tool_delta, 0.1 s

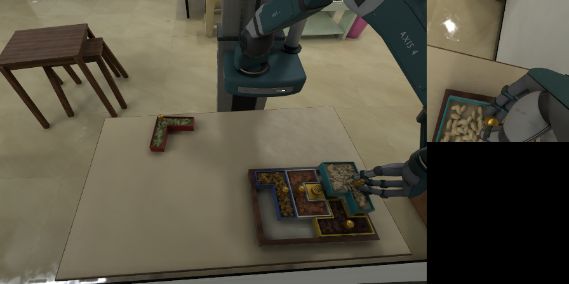R 363 471 195, -53 80 29, 70 61 -37, 14, tips 15 28 125, 24 57 126, 6 57 125. Base. Camera 1346, -1 83 56, 100 1 0

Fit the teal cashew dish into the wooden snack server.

R501501502499498499486t500509498i499494498m500495498 B500500500
